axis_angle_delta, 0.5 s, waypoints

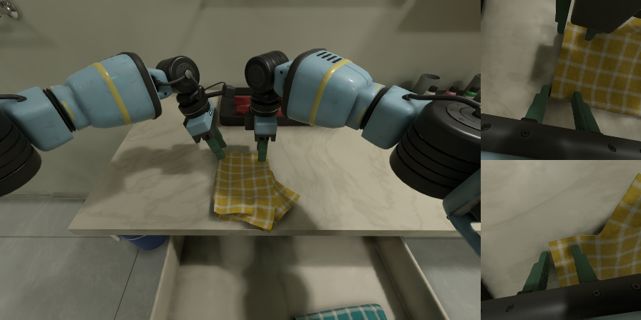R 637 -57 824, -7 -1 -100, -100 1 7, 35. L 640 52 830, -6 -38 -92, -100 0 6, 36. Base. Head 0 45. Camera 229 0 1200, 71 0 -71, 0 -100 0

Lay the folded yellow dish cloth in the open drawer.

right position: 0.0 0.0 -1.4; rotation: -0.11 0.99 -0.08 0.2
left position: 0.1 -0.3 -1.5; rotation: 0.42 -0.60 0.67 0.1
base: 0.0 0.0 0.0
